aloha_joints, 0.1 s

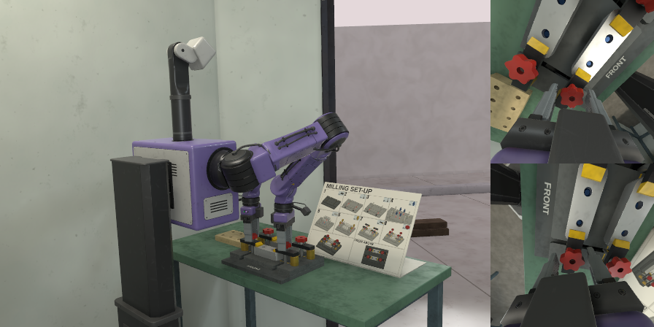R joints 115 27 45 119 -67 -60 -17, 392 -104 99, -1 0 -100, 92 40 0, 56. L joints 90 33 71 115 -73 -87 42, 391 65 98, 0 0 -100, -92 -39 0, 56. Torso joints 825. Base. Camera -784 -1189 613, 67 73 -13, 73 -68 -4
[1.567, 0.568, 1.238, 2.012, -1.278, -1.513, 0.740, 0.60, 2.006, 0.471, 0.783, 2.076, -1.176, -1.046, -0.293, 0.60, 0.825, 0.000, 0.000, 0.000]

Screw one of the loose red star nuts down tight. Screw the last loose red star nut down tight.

[1.633, 0.552, 1.180, 2.014, -1.259, -1.452, 1.402, 0.60, 1.939, 0.534, 0.856, 2.080, -1.210, -1.132, -0.930, 0.60, 0.824, 0.000, 0.000, 0.000]
